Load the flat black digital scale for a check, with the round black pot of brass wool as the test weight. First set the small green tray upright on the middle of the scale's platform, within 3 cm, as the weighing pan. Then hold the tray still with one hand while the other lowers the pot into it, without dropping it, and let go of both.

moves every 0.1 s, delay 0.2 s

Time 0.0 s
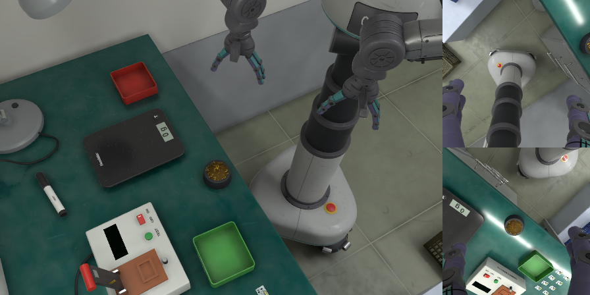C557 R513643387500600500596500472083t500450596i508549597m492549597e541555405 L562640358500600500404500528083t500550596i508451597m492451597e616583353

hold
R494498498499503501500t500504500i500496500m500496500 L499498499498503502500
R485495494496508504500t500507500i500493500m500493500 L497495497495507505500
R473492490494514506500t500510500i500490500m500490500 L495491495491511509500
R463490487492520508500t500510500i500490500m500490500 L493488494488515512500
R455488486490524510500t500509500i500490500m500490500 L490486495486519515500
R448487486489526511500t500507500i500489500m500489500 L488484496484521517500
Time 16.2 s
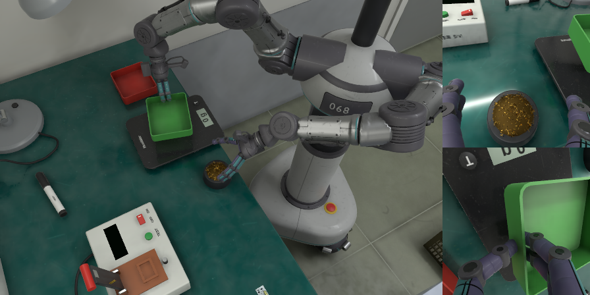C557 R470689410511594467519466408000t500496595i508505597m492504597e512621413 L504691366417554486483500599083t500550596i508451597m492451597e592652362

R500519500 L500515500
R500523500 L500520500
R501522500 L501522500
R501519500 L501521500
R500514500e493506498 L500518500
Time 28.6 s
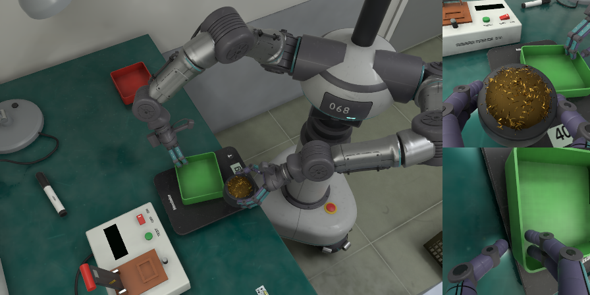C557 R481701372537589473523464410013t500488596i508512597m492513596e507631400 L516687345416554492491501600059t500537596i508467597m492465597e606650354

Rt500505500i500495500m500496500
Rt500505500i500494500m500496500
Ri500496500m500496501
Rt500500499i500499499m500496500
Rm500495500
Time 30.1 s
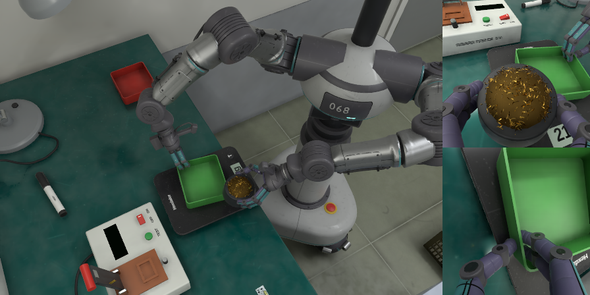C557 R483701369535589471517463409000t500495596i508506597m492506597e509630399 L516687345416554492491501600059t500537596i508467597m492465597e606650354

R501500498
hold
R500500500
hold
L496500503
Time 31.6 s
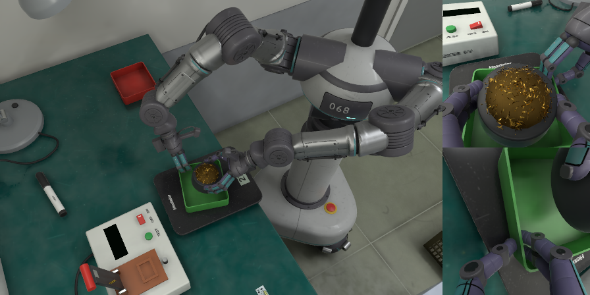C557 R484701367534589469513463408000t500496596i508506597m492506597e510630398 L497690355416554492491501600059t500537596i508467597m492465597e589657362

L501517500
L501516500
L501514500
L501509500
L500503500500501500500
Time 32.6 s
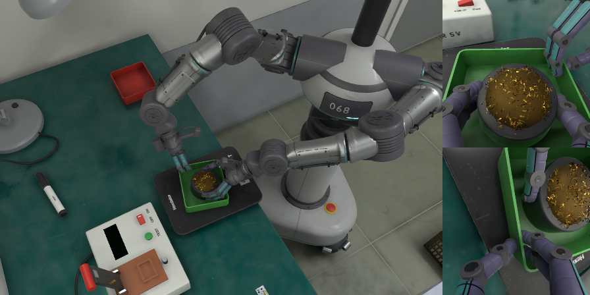C557 R484701367534589469513463408000t500495596i508506597m492506597e510630398 L497700356416554493492500600059t500537596i508467597m492465597e586663363

Lt500501500i500499500m500499500
hold
Lt500501500i500500499m500499500
Li500499500
Lt500504500i500495500m500496500
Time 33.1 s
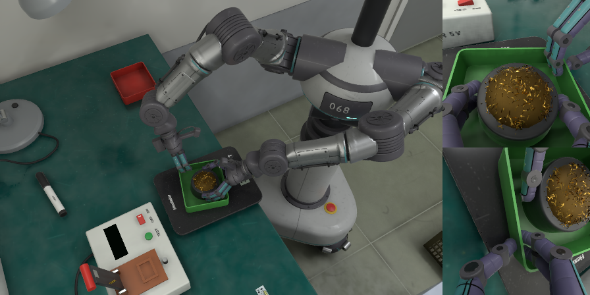C557 R484701367534589469513463408000t500495596i508506597m492506597e510630398 L497700356416554493492500600064t500539596i508465597m492463597e586663363

Lt500504500i500494500m500496500
Lt500501500i500496500
Rt500507497m500493497 Lm500499500
Lt500498500m500501500
hold
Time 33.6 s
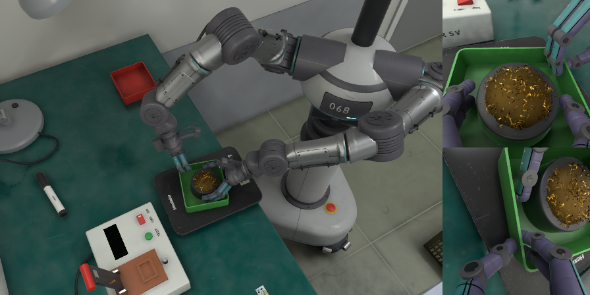C557 R484701367534589469513463408000t500495596i508506597m492506597e510630398 L497701356416554493492500600072t500543596i508460597m492459597e586663363

hold
Rt500504499i500496499m500496499 L500491500
Rt500501500i500499500m500500501 L501480500
Rt500499500i500501500m500501500 L504469501
L509464501
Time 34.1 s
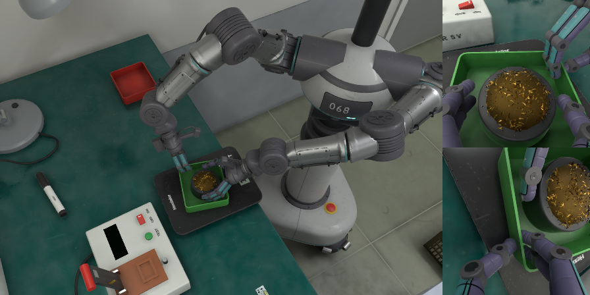C557 R484701367534589469513463408000t500495597i508507598m492506597e510630398 L497698356416554493492500600070t500541596i508460597m492460597e586662363

Rt500499499i500501499m500501499 L523470503
Rt500499499i500501499m500501499 L538480505e532454496
Rt500494500i500505500m500505500 L547488506e537456497
Rt500490500i500507500m500508500 L550493506e542473491
Rt500489500i500509500m500510500 L550495507e546490483
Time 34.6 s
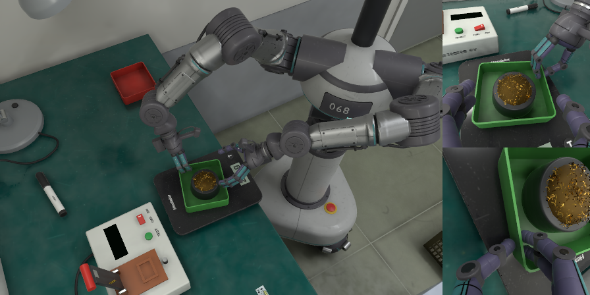C557 R484701367534589469513463408004t500493596i508508597m492508597e510630398 L509684357416554492492501600070t500541596i508460597m492460597e596647361

R501498500t500493500m500506500 L549495507
R500489500 L546495507
R500479500i500501500 L543496507
R501467498501501501500e515489503 L538496506
R503461494502504501500e520489500 L532497504
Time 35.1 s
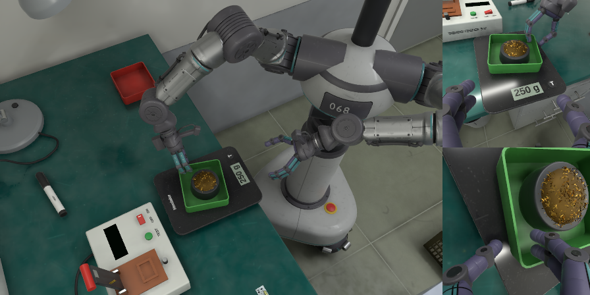C557 R484697367534589469513463408024t500482596i508517597m492517597e512628399 L537681361416554493492501600070t500541596i508460597m492460597e624639355

R510472480506514502500 L525498503
R516488466511525503500 L519498503
R520499460513530504500 L511499501
R521503462513530504500
R522505464513530504500
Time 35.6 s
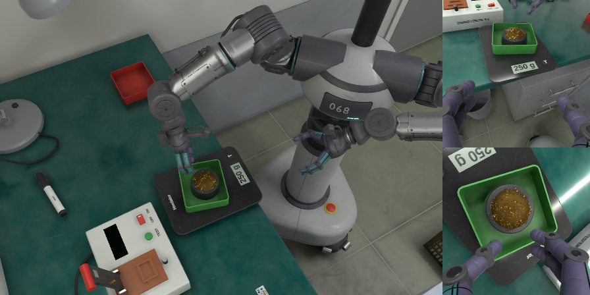C557 R489686356523594473490475404024t500482596i508517597m492517597e523626395 L549679362416554493492501600070t500541596i508460597m492460597e636638356

R523505467513530503500
R522504471512528503500e516518484
R520504475511525503500e508515489
R519504479509521503500e504513491
R517503483508518502500e501512492
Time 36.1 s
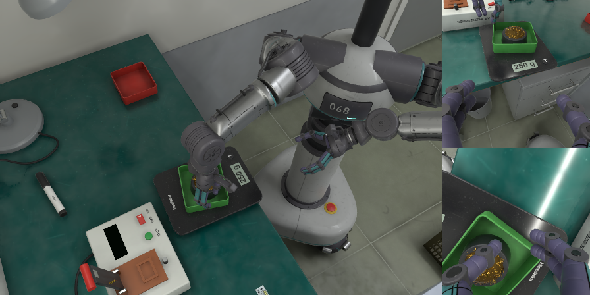C557 R500688339505599489442494418024t500482596i508517597m492517597e537635382 L549679362416554493492500600070t500541596i508460597m492460597e636638356

R514502487506515502500e499510494
R510501491504511502500e498507496
R506500495502506501500e498504498
hold
R500500500
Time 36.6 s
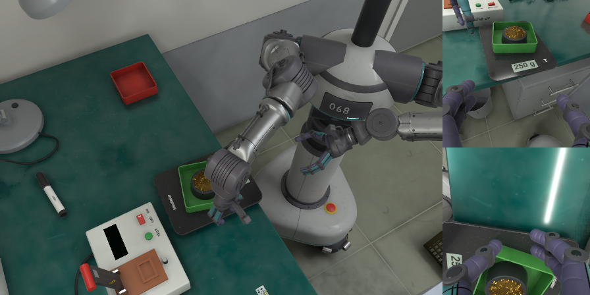C557 R508689332500600500423500437024t500482596i508517597m492517597e538641379 L549679362416554493492500600070t500541596i508460597m492460597e636638356

hold
R500501500t500499500i500501500m500501500
R500508500t500498500i500502500m500502500
R500517500e497502499
R500524501e495503497
R500527501e496504498
R500526500e496507496
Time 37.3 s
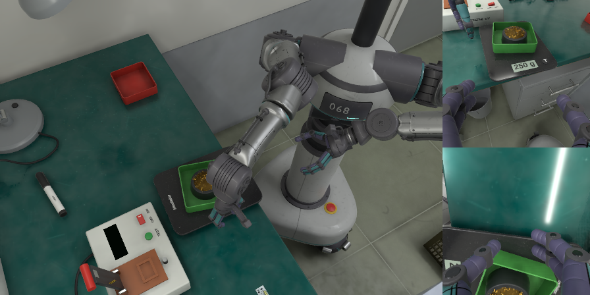C557 R508693331500600500422500437027t500481596i508519597m492518597e537642378 L549679362416554493492500600070t500541596i508460597m492460597e636638356

R500522500
R500517500
R500512501
R498507505
R496502509
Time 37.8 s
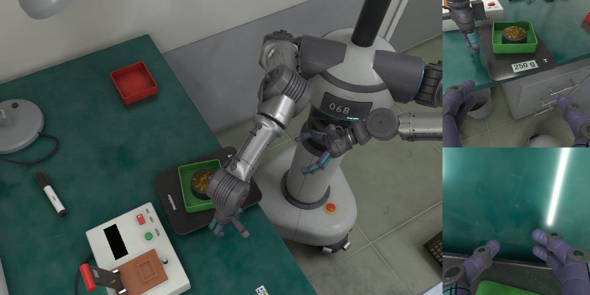C557 R508706331500600500422500437028t500480596i508519597m492519597e536646377 L549679362416554493492500600070t500541596i508460597m492460597e636638356

R495499511
R494499511
R492500513
R491501515
R491502515
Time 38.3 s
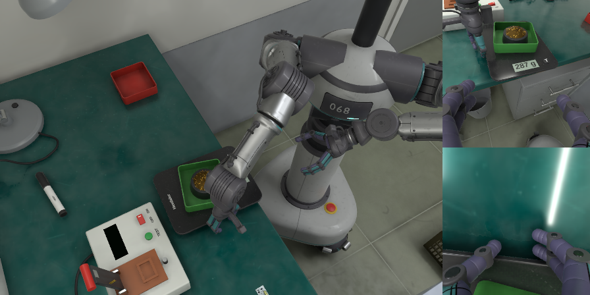C557 R507707335500600500422500437026t500482596i508519597m492519597e536643378 L549679362416554493492500600070t500541596i508460597m492460597e637638356

R491502515t500497501
R491502515 L500499501
R491501515
R491502515t500496501
R491502515
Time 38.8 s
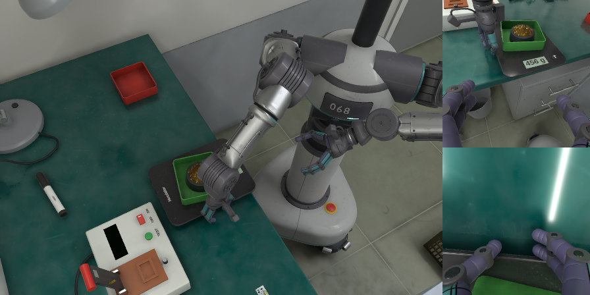C557 R503707341500600500422500438026t500482596i508519597m492519597e535640380 L549679362416554493492500600070t500541596i508460597m492460597e636638356

R491502516
R491501516 L499500501
R491502516t500496501
R491502515t500496500
R491501516
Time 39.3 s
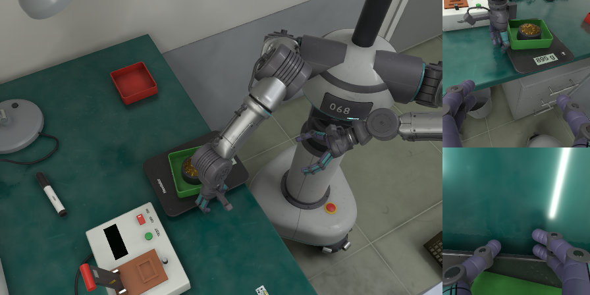C557 R500707347500600500422500438027t500481596i508519597m492519597e533637382 L549679362416554493492500600070t500541596i508460597m492460597e637638356

R491501516t500496500
R491501515500500500500
R492501514
R493501513m500501500
R494501511t500497501
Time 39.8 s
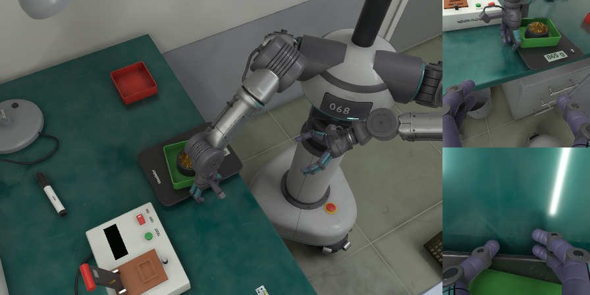C557 R496707354500600500422500437028t500479596i508519597m492519597e531634384 L549679362416554493492500600070t500541596i508460597m492460597e636638356

R495501508
hold
Rt500498501
hold
R499501502t500496501i500502500m500503500
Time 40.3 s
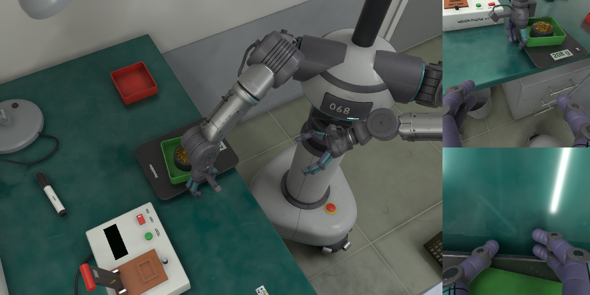C557 R494707357500600500422500437029t500479596i508519597m492519597e530633386 L549679362416554493492500600070t500541596i508460597m492460597e637638356

R500500499t500492500i500506499m500507499
R502498496t500488500i500508500m500511500
R502491496t500488499m500511499
R503484497500498500500t500494499i500504500m500504500
R506486503500489500500t500501500m500499500
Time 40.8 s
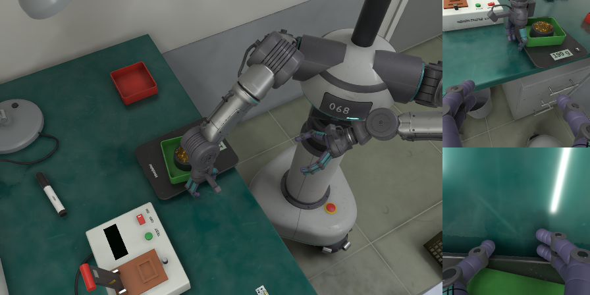C557 R494707357500600500422500438040t500473596i508524597m492525596e530633385 L549679362416554493492500600070t500541596i508460597m492460597e636638356

R509491509500480500500t500504500
R510496513500475500500t500504500
R510499514500475500500e503489511
R508500513500477500500e502491509
R504501511500481500500
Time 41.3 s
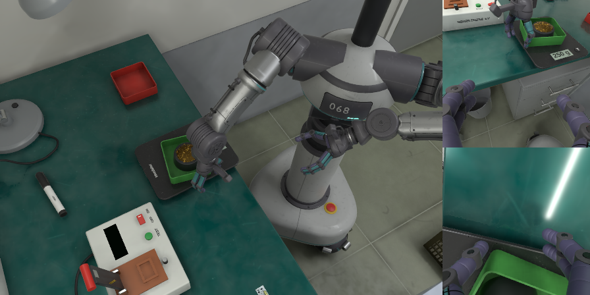C557 R498702359500600500440500420046t500470596i508527597m492528596e532628390 L549679362416554493492500600070t500541596i508460597m492460597e637638356

R498501510500488500500
R492501509500494500500
R490500507
R490500505
R490500505
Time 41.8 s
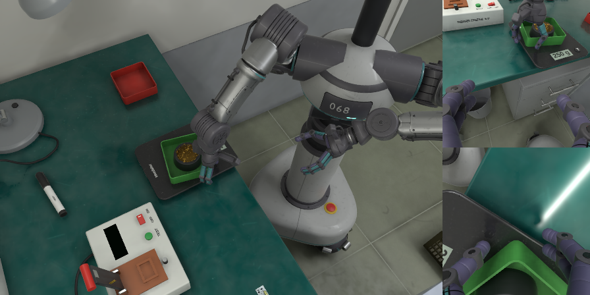C557 R498702365500600500466500406045t500471596i508527597m492527597e530624394 L549679362416554493492501600070t500541596i508460597m492460597e637638356

R490500505
R490500506
R490500506
R491499505
R493499504
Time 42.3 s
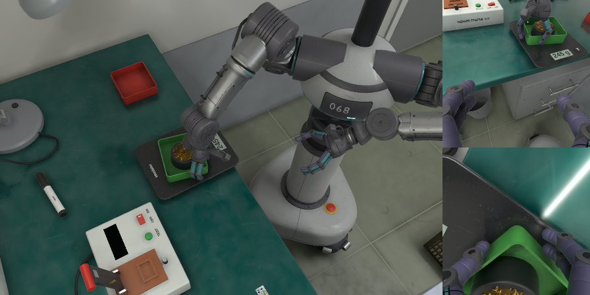C557 R493702368500600500466500406045t500471596i508527597m492527596e527624395 L549679362416554493492500600070t500541596i508460597m492460597e637638356

R496500502t500501500
hold
hold
R511498496t500499500i500502500m500502500
R522496493500501500500t500494500i500505500m500505500
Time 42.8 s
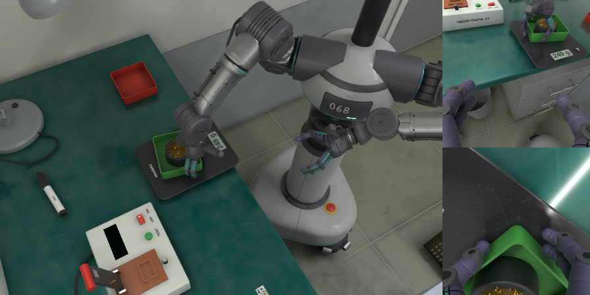C557 R490702369500600500466500406045t500472596i508527597m492527596e524624396 L549679362416554493492500600070t500541596i508460597m492460597e637638356

R531496496500504500500i500506500m500506500
R536498502500506500500i500504500
R538499506500507499500m500502500
R537500507500507500500
R529506507500506500500
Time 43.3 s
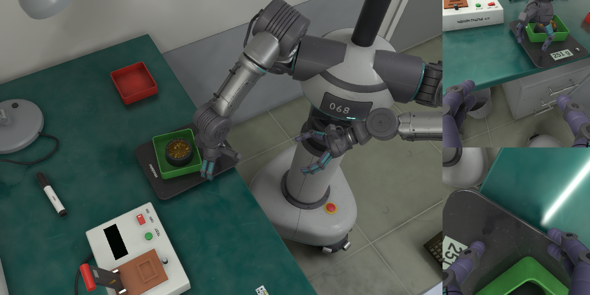C557 R502701368500600500461500408055t500466596i508532597m492532597e534622396 L549679362416554493492500600070t500541596i508460597m492460597e636638356

R520512506500504500500
R509515503
R501514501
R495509501
R491503502
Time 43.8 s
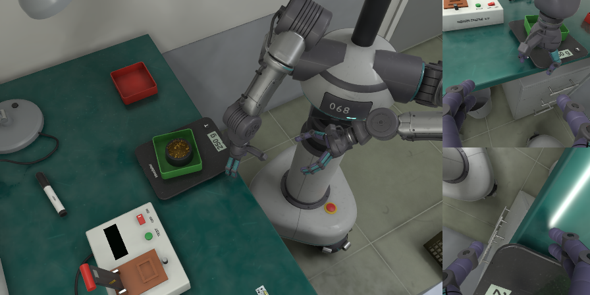C557 R515706371500600500453500412056t500466596i508533597m492533597e541621396 L549679362416554493492501600070t500541596i508460597m492460597e636638356

R488500503
R487499503e493502499
R486499503e493502499
R485499504t500501500
R485500504
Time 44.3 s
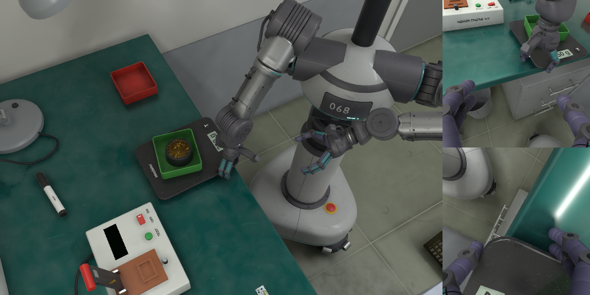C557 R511708372500600500453500412057t500465596i508533597m492534597e537622396 L549679362416554493492500600070t500541596i508460597m492460597e637638356

R485500504t500504501
R485499503m500498500
R484499503t500505501
R484499504t500506501
R485499504t500507500
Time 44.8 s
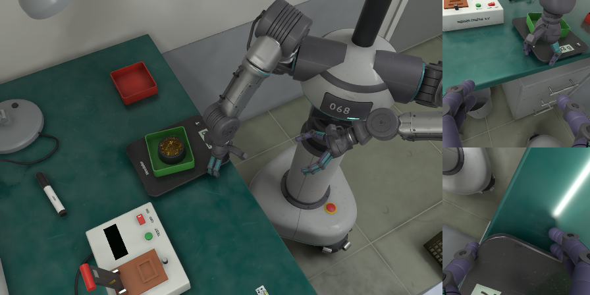C557 R504707374500600500453500412060t500463596i508533597m492535597e533623396 L549679362416554493492500600070t500541596i508460597m492460597e636638356

R485500503m500497501
R484500503t500505500i500499500
R484499504t500507500i500496500m500493500
R484499504t500512500i500492500m500490500
R484499503t500516500i500490500m500488500
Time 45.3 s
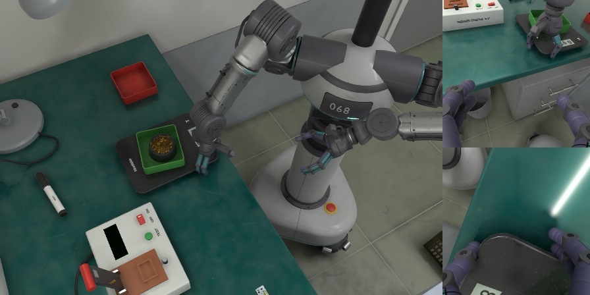C557 R497708375500600500453500412059t500464596i508533597m492535597e527623396 L549679362416554493492500600070t500541596i508460597m492460597e637638356

R485499503t500512500i500494500m500491500
R485499503t500507500i500499500m500494500
R485499504t500503500i500504500m500495500
R485499504t500502500i500505500m500496500
R485500503t500502500i500505500m500497500
